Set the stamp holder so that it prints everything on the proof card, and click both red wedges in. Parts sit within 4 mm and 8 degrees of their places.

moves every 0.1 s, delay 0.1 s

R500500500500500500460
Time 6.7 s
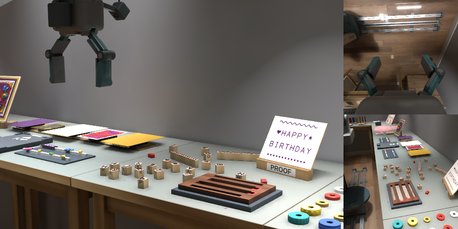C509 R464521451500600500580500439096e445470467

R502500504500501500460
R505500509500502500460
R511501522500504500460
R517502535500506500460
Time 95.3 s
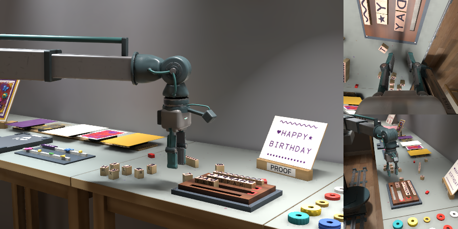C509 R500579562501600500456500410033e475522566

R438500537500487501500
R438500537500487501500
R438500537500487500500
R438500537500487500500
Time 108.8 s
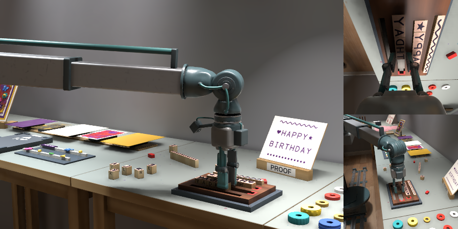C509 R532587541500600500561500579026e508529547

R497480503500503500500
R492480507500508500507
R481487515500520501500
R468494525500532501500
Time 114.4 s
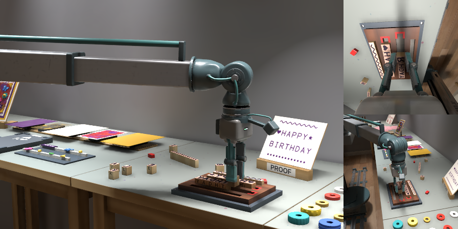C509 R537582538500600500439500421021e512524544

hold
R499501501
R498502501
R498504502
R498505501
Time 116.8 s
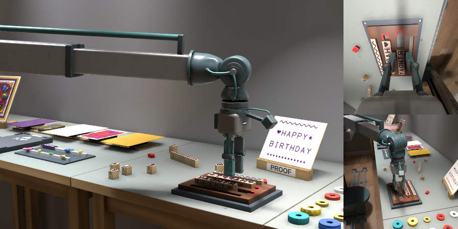C509 R536577539500600500439500421026e512520544

R500482500
R500492500
hold
hold
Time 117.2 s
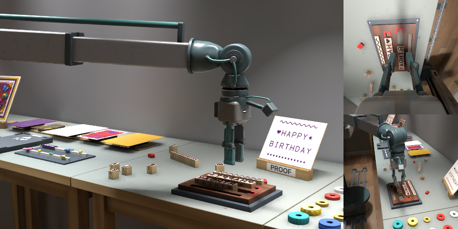C509 R536572539500600500439500421026e512514544

hold
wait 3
R499500501
B500499500
R498500502 B500498500
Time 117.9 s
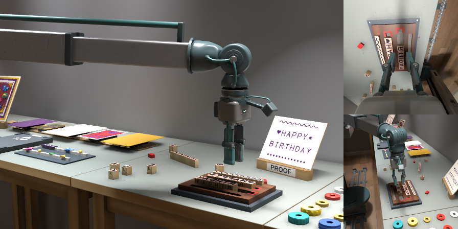C509 R536572539500600500439500421026e511513544

R498500501 B500497500
R498500502 B500497500
R497500502 B500497500
R496500503 B500496500
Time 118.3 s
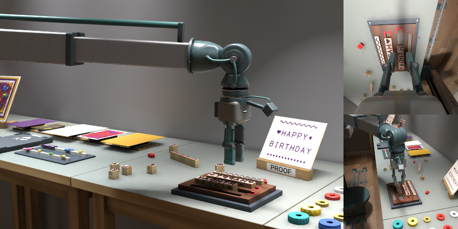C509 R536572539500600500439500421026e512513544

R495500503 B500495500
R495500504 B500495500
R495500505 B500494500
R494499505 B500494500
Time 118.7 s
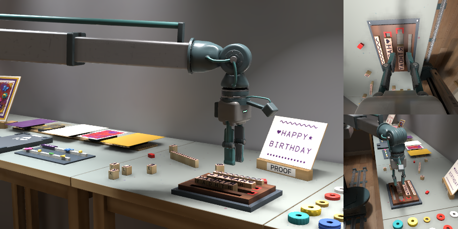C509 R536572539500600500439500421026e511513544

R494500505 B500493500
R493500505 B500493500
R492500506 B500492500
R492500506 B500491500
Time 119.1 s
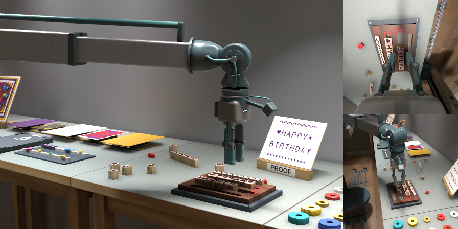C509 R536572539500600500439500421026e512513544

R492500507 B500491499
R491500507 B500491499
R490500508 B500490500
R490500508 B500489500
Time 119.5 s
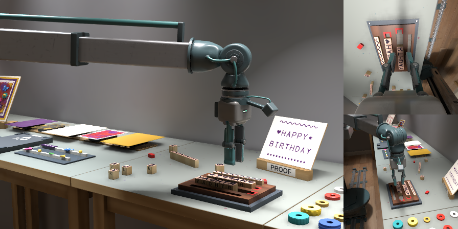C509 R536571538500600500439500421026e511513543

R490501508 B500489500
R489500508 B500488500
R488499509 B500488500
R489500509 B500488500
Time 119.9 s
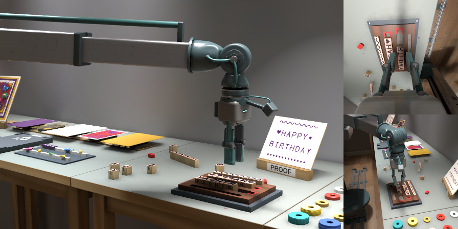C509 R536571538500600500439500421026e511513543

R488501509 B500487500
R487500510 B500487500
R487500510 B500486500
R487500510 B500486499
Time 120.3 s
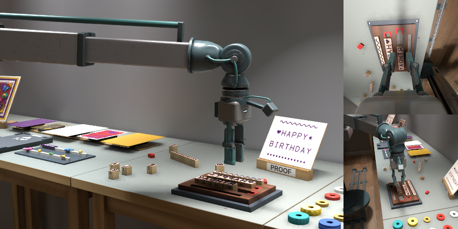C509 R536572538500600500439500421026e511513543

R487500511 B500485499
R486500511 B500485500
R486500512 B500485500
R485500512 B500485500
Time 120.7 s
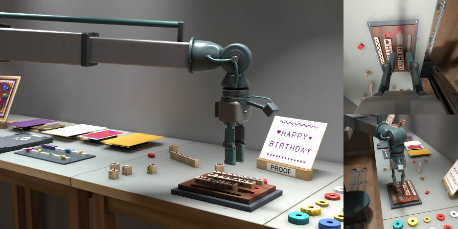C509 R536572538500600500439500421026e512513542

R485500512 B500484500
R485500512 B500484500
R485500512 B500484500
R484500512 B500484500
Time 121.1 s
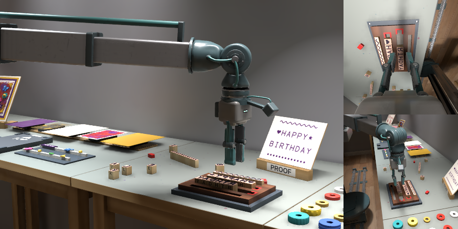C509 R536572538500600500439500421026e511513542

R484500512 B500483499
R484501512 B500483499
R484500513 B500483500
R483500514 B500483500
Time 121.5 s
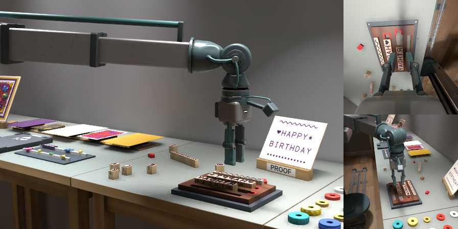C509 R536572537500600500439500421026e511513541

R483500514 B500482500
R483500513 B500482500
R483500512 B500482500
R483500513 B500482499
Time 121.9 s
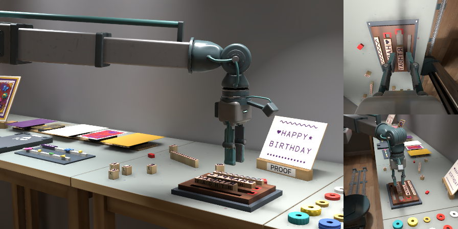C509 R536572538500600500439500421026e511513541

R483500513 B500482499
R483500514 B500482500
R483500514 B500482500
R483500514 B500482500
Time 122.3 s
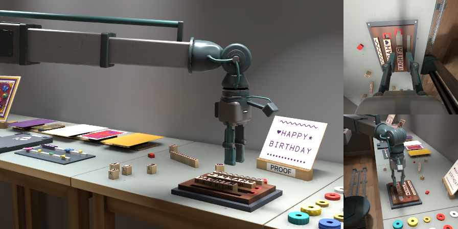C509 R536572537500600500439500421026e511513540

R483500513 B500482500
R483500513 B500482500
R482500513 B500482499
R483500513 B500482499
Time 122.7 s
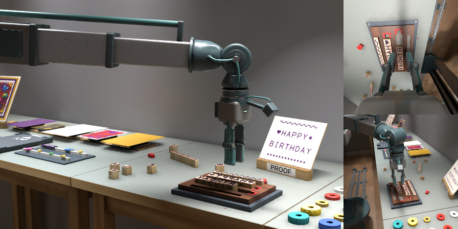C509 R536572537500600500439500421026e511513540

R483500514 B500482500
R483500514 B500482500
R483500514 B500482500
R483500513 B500482500
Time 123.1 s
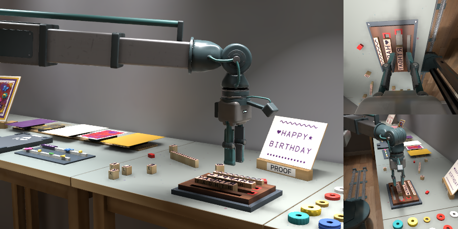C509 R536572537500600500439500421026e511513539

R484500513 B500483500
R484500513 B500483500
R484500513 B500483499
R484500512 B500483499
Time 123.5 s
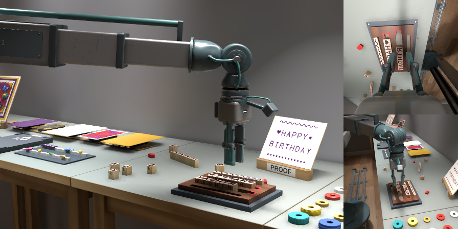C509 R536572537500600500439500421026e511513539

R484500512 B500484500
R484499512 B501484500
R484499512 B501484500
R486500512 B500484500
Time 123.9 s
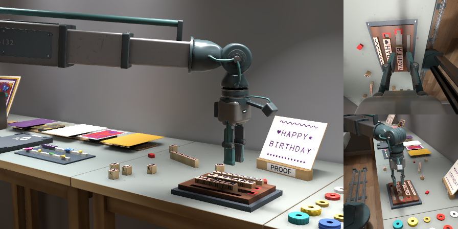C509 R536571537500600500438500421026e511513538

R485500511 B499484500
R485500511 B500485500
R486500511 B501485500
R487501512 B500486499
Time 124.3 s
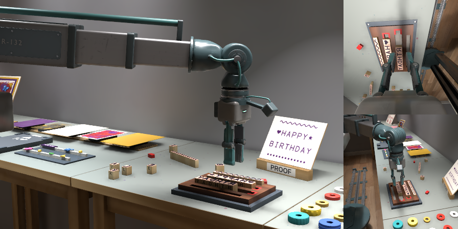C509 R536572537500600500439500421026e511513537

R487500511 B500486499
R487500510 B500486500
R488500511 B500486500
R488500509 B500487500
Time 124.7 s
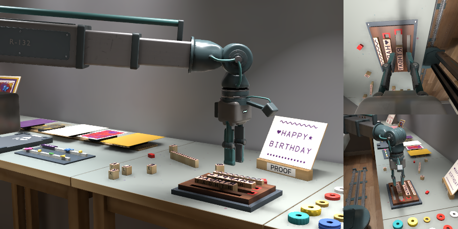C509 R536572537500600500439500421026e511513537

R488500509 B500488500
R488500509 B500488500
R489500509 B500489500
R489500508 B500489500
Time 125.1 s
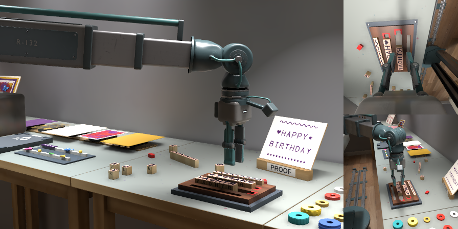C509 R536572537500600500438500421026e511513536

R490500508 B500489500
R490500508 B500490500
R491500507 B500491499
R491500507 B500491499
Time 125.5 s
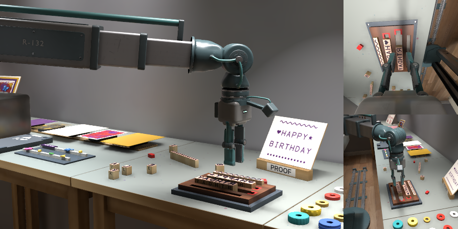C509 R536572537500600500438500421026e511513536

R492500507 B500491500
R493500506 B500492500
R493500506 B500492500
R493500505 B500493500
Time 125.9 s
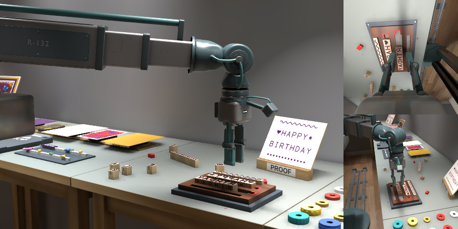C509 R536572537500600500438500421026e511513535

R494500505 B500494500
R494500504 B500494500
R494500504 B501495500
R496500503 B501495500
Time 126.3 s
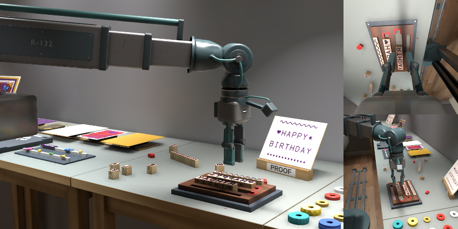C509 R535571537500600500438500421026e511512535

R497500504 B499496500
R496499503 B499497500
R496500502 B501497500
hold
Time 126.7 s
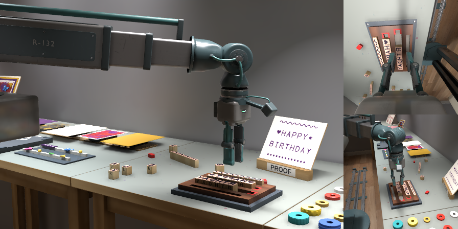C509 R535571537500600500438500421026e511512535

B500498500
R498499500
hold
hold
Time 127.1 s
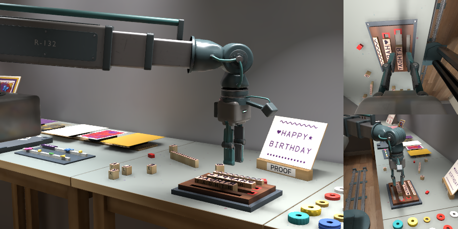C509 R535572537500600500438500421026e511513535

hold
hold
hold
R498500507500495500507
